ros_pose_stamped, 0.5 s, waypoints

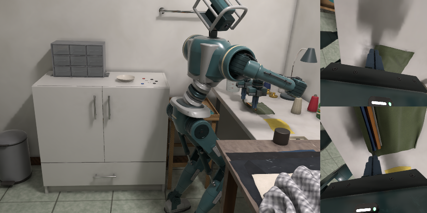R 336 -51 811, 0 0 -100, 95 -30 1, 2. L 390 131 803, 0 -1 -100, 95 -30 0, 2. Base. Camera -842 -1400 1416, 36 87 -35, 93 -37 4
right_pose: {position: {x: 0.3365, y: -0.0510, z: 0.8105}, orientation: {x: 0.806, y: 0.592, z: 0.001, w: 0.002}}
right_gripper: {position: 0.0017}
left_pose: {position: {x: 0.3903, y: 0.1308, z: 0.8031}, orientation: {x: 0.808, y: 0.590, z: -0.002, w: 0.002}}
left_gripper: {position: 0.0018}
base: {forward: 0.0000, left: 0.0000, turn_left: 0.000}

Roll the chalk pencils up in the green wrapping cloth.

right_pose: {position: {x: 0.3479, y: -0.0547, z: 0.8159}, orientation: {x: 0.805, y: 0.593, z: 0.001, w: 0.002}}
right_gripper: {position: 0.0000}
left_pose: {position: {x: 0.4025, y: 0.1268, z: 0.8087}, orientation: {x: 0.808, y: 0.590, z: -0.002, w: 0.003}}
left_gripper: {position: 0.0000}
base: {forward: -0.0001, left: 0.0000, turn_left: 0.000}
